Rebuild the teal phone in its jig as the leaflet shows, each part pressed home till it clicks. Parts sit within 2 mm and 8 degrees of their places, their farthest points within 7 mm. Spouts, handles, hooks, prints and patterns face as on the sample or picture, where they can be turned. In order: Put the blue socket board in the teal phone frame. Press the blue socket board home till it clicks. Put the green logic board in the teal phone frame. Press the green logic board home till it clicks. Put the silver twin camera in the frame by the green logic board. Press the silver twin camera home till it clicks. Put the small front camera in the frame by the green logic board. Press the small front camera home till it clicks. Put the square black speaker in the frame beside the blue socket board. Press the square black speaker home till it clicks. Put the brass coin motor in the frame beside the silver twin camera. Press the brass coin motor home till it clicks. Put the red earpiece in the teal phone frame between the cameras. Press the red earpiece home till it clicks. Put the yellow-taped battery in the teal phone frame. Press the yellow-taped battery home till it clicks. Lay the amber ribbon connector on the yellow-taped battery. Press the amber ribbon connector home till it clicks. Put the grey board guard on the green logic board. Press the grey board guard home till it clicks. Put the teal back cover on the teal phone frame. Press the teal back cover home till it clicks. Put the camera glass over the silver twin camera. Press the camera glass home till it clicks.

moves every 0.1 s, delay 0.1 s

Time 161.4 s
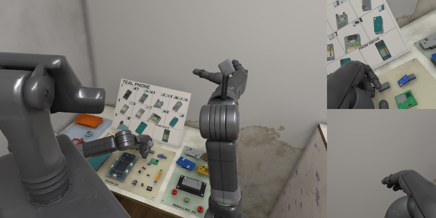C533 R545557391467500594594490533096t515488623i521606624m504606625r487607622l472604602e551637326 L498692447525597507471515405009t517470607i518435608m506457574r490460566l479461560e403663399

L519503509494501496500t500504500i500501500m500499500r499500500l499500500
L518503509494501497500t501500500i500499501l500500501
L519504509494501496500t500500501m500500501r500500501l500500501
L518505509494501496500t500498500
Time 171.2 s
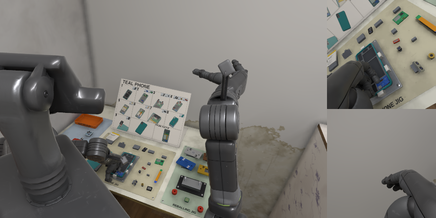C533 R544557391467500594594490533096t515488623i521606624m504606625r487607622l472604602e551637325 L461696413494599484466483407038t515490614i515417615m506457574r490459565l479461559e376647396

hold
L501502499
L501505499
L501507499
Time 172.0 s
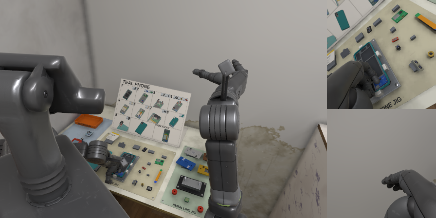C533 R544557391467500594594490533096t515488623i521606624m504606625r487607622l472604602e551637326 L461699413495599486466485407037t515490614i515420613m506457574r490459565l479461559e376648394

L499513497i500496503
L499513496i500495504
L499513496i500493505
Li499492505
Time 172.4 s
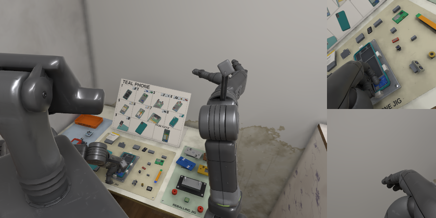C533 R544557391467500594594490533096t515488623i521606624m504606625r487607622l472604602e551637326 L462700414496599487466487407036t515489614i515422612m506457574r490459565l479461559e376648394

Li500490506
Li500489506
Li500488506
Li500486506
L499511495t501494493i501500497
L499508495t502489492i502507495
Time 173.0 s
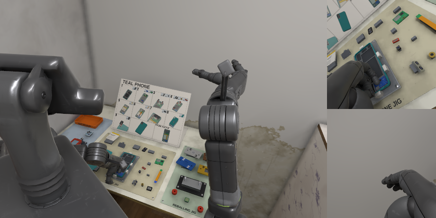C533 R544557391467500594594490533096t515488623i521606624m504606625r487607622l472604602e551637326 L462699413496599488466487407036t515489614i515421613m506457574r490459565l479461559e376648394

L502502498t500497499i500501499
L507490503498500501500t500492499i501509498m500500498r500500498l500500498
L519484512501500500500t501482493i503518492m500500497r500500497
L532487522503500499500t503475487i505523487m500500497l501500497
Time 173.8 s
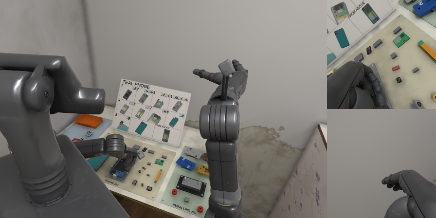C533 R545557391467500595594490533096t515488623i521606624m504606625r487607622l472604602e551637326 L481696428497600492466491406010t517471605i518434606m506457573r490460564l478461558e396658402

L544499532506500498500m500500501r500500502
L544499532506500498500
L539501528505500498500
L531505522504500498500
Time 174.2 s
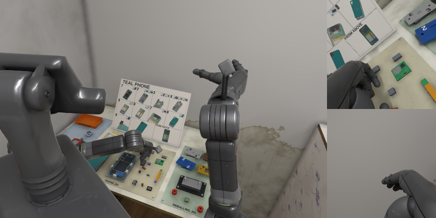C533 R545557391467500595594490533096t515488623i521606624m504606625r487607622l472604602e551637326 L496696439499600498466498406019t517477606i517429608m506457574r490460566l479461559e409662404

L519508513503500498500
L508508506
L501505500
L499502498501500500500
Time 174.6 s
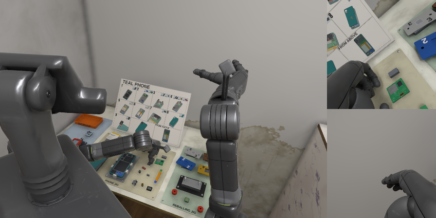C533 R545557391467500594594490533096t515488623i521606624m504606625r487607622l472604602e551637326 L503699445501600501466501406019t517477606i517429608m506457574r490460566l479461559e418664405

hold
hold
L500499499
hold
hold
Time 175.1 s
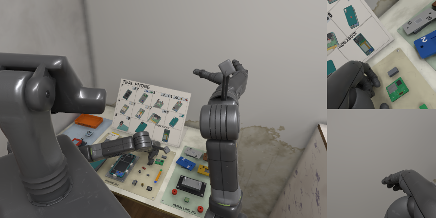C533 R545557391467500594594490533096t515488623i521606624m504606625r487607622l472604602e551637326 L503700444501600502466502406019t517477606i517429608m506457574r490460566l479461559e418664404

L499498499
L498498499
hold
hold
hold
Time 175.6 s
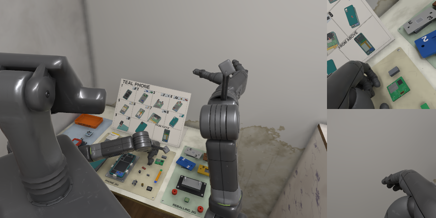C533 R545557391467500594594490533096t515488623i521606624m504606625r487607622l472604602e551637326 L503700444501600502466502406019t517477606i517429608m506457574r490460566l479461559e417664404

Lt499504500i499496500
hold
hold
Li500499500
L500497499500502500500
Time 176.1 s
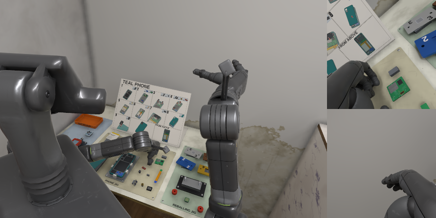C533 R545557391467500594594490533096t515488623i521606624m504606625r487607622l472604602e551637326 L503700444501600502466502406025t516481606i516426608m506457574r490460566l479461559e417664405

L501496499500504500500
L501495499500511500500
L503496499500522500500e484485512
L504497499500529500500e480480515
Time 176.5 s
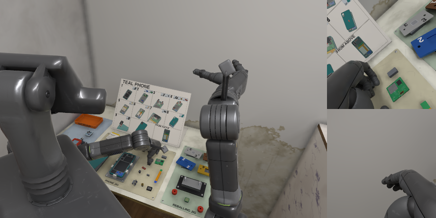C533 R545557391467500594594490533096t515488623i521606624m504606625r487607622l472604602e551637326 L503699444501600502456502410025t516481606i516426608m506457574r490460566l479461559e416663405

L505497499500532500500
L506498499500533499500
L507497499500533499500
L507498499500533499500
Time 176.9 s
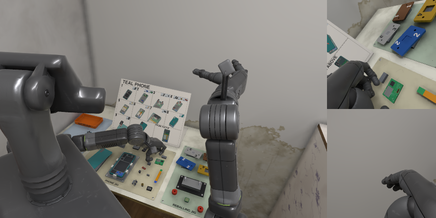C533 R545557391467500594594490533096t515488623i521606624m504606625r487607622l472604602e551637325 L506698444501600501419502442025t516481606i516426608m506457574r490460566l479461559e408653413

L507498499500533500500
L506499500500533500500
L507499500500533499500
L506500499500533499500
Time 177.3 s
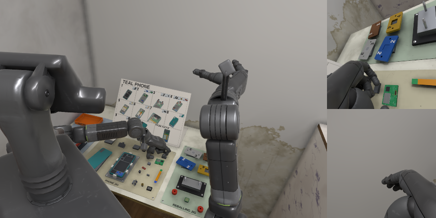C533 R545557391467500594594490533096t515488623i521606624m504606625r487607622l472604602e551637325 L508698445502600500401502483025t516481606i516426608m506457574r490460566l479461559e410647418

L505500499500532499500
L504501498500530500500
L502501498500525500500
L501501498500517500500
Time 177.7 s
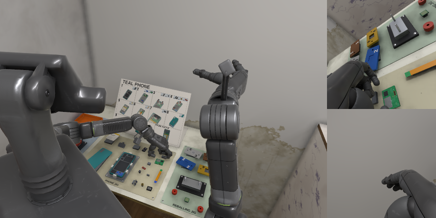C533 R545557391467500594594490533096t515488623i521606624m504606625r487607622l472604602e551637325 L510699445502600499403502523025t516481606i516426608m506457574r490460566l479461559e417645421

L499501498500509500500
hold
hold
hold
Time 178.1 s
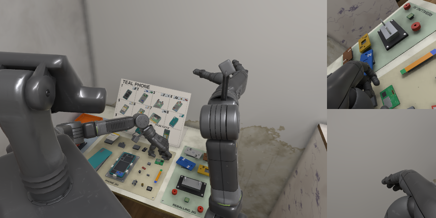C533 R545557391467500594594490533096t515488623i521606624m504606625r487607622l472604602e551637325 L510700444502600499405502530025t516481606i516426608m506457574r490460566l479461559e418646421

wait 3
L500501499
L501504499
L501509499
L501511499
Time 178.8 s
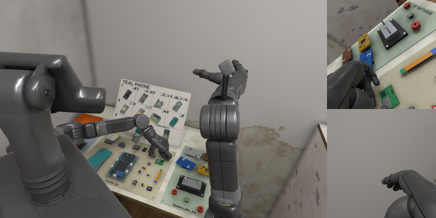C533 R545557391467500594594490533096t515488623i521606624m504606625r487607622l472604602e551637325 L510702444502600499405502530025t516481606i516426608m506457574r490460566l479461559e419646421

L500511499
L500508499
L500505499
L500503499
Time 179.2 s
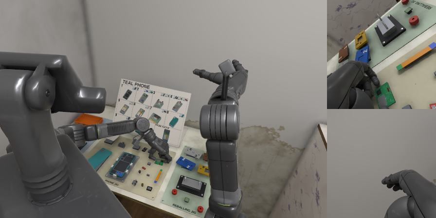C533 R545557391467500594594490533096t515488623i521606624m504606625r487607622l472604602e551637325 L510706445502600499405502530025t516481606i516426608m506457574r490460566l479461559e420648420

hold
hold
Lt500498500i500503500
Lt501495500i501505500
hold
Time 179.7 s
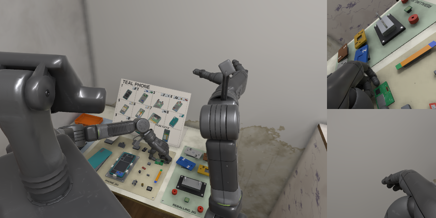C533 R545557391467500594594490533096t515488623i521606624m504606625r487607622l472604602e551637325 L510706445502600499405502530023t516480606i517428608m506457574r490460566l479461559e420648420

Lt500501500i500501500
Lt500499499i500503498m500500499r500500499
Lt500497499i501504498m500500497r500500497l500500497
Li501504499l501500497
Lt500496499m500500497r500500497
Li500505499m500500497r500500497l501499498
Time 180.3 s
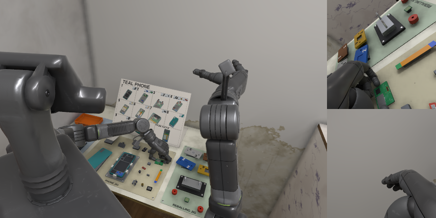C533 R545557391467500594594490533096t515488623i521606624m504606625r487607622l472604602e551637325 L510706445502600499405502530023t517480607i517428608m506457571r490460563l479461557e420648420

Lm500500497l500500498
Lm500500497r500500497l500500498
Lm500500497r500500497l500500498
L500497499
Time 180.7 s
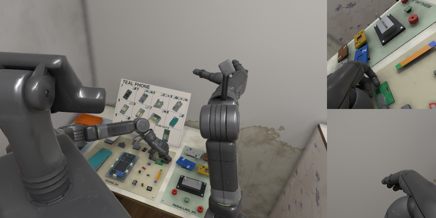C533 R545557391467500594594490533096t515488623i521606624m504606625r487607622l472604602e551637325 L510706445502600499405502530023t517480607i517428608m506457568r490460561l479460555e420648420

L500494499500499500500
L499487499m500499498r500499499l500499499
L496480499501500500500
L485478498501501500500
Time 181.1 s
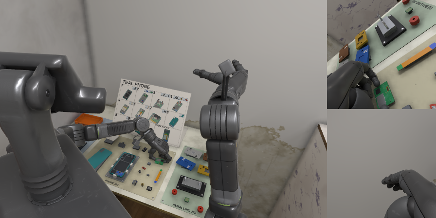C533 R545558392467500594594490533096t515488623i521606624m504606625r487607622l472604602e551637325 L510703445502600499405502530023t517479606i517428608m506456565r490459559l478459553e418647420

L468482498500502500500r500499499
L454489497
L447494497500502500500
L447498496
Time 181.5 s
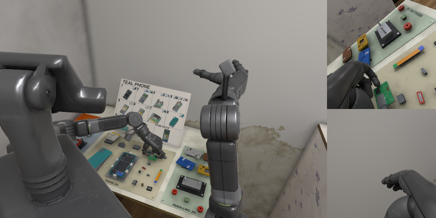C533 R545557391467500594594490533096t515488623i521606624m504606625r487607622l472604602e551637325 L500698444502600500405502531023t517479606i517428608m506456564r490458558l478459552e408643421

L447499497500502500500
L452500497
L460502498
L474504498499501500500
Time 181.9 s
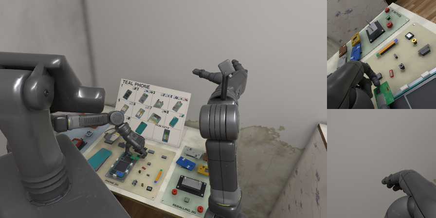C533 R545557391467500594594490533096t515488623i521606624m504606625r487607622l472604602e551637325 L477697444502600500406502534023t517479606i517428608m506456564r490458558l478459552e388631417

L488505498
L497504499
L500503499
hold
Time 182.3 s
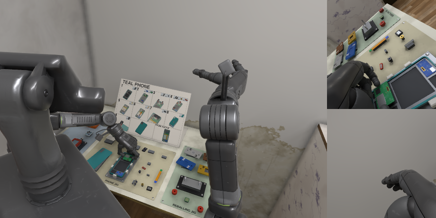C533 R545557391467500594594490533096t515488623i521606624m504606625r487607622l472604602e551637325 L472700443503600499406503534023t517479606i517428608m506456564r490458558l478459552e386631417

hold
hold
L500501499
L501503500501501500500
L501503500
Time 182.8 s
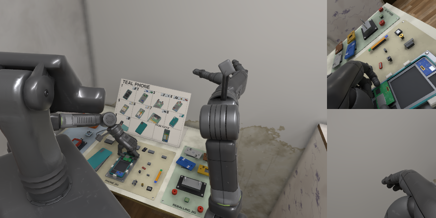C533 R545557391467500594594490533096t515488623i521606624m504606625r487607622l472604602e551637325 L472701443502600499406502535023t517479606i517428608m506456564r490458558l478459552e387631416

L501501499500501500500t500498499i501504498
Lt500499500i500501500
Lt500501500i500499500
Li500498500
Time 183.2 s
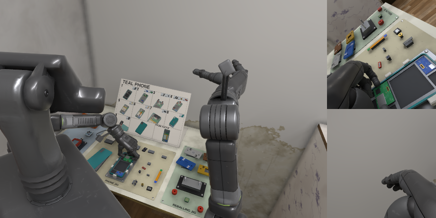C533 R545557391467500594594490533096t515488623i521606624m504606625r487607622l472604602e551637325 L472701443502600499407503535023t517480607i517428608m506456564r490458558l478459552e387632416

Lt500502500
hold
Lt499502500i499497501
L500497499t498507504i498490505m500501503r500500502l500500502
L500493499501500501500t498508507i498489507m500500506r500502503l500500503
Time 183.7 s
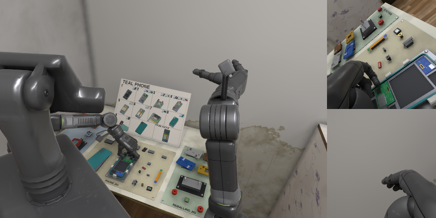C533 R545557391467500594594490533096t515488623i521606624m504606625r487607622l472604602e551637325 L472701443502600499407503535026t517482607i516426608m506456564r490458558l478459552e387632416

L500489499501500504500i498487508m500500506r500501506l500501503
L500486500502500507500i500496504m500500506l500500503
L494487502503500508500i501501501m500501504r500500504
L488491504504500509500i501503499l500500502
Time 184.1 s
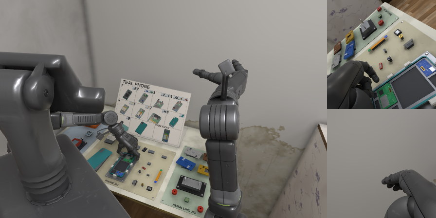C533 R545557391467500594594490533096t515488623i521606624m504606625r487607622l472604602e551637325 L472698444498600500407498535040t515489613i514413616m506456571r490460563l478460556e387630418

L484496504504500508500i500502499m500500502r500500502
L485498504503500507500l501502503
L488500503502500505500
L493499501501500504500l501500501
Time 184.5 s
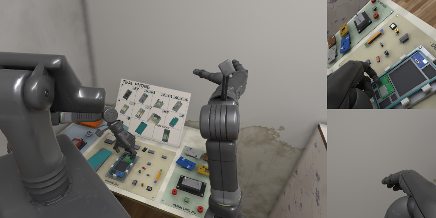C533 R545557391467500594594490533096t515488623i521606624m504606625r487607622l472604602e551637325 L465696446486599506408485535038t515490614i515416615m506457574r490460566l478461559e386625419

L497499500l501500500
Ll500499500
Ll500501500
hold
hold
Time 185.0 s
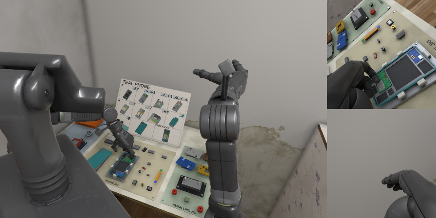C533 R545557391467500594594490533096t515488623i521606624m504606625r487607622l472604602e551637325 L464696446484598506408482535038t515490614i515416615m506456574r490459566l479461559e386625419

L500502499
L500505499
L500507499l500499500
L501507499
L500508499
